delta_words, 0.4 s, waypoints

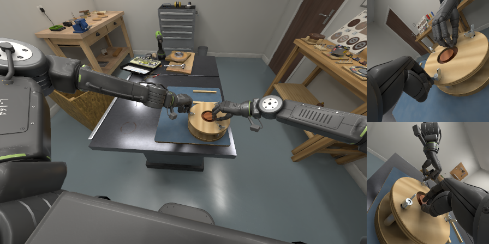R 147 413 359, -37 91 18, -82 -41 39, 4, tips 13 32 104, 17 48 105, 3 49 105, -11 49 103, -23 51 92. L 21 410 399, 20 97 16, -76 26 -59, 0, tips 17 -37 67, 15 -36 102, 5 -37 62, -8 -34 56, -19 -33 50. Base. Camera 516, 0 78 63, 100 0 0

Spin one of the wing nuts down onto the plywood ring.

R down 8 tipaway 0 open 22t499479504m500500500r500500500l500500500 L right 24 down 2 away 8 tipaway 0t500500500i501502499m500500500r500500500l500500500 B500500500
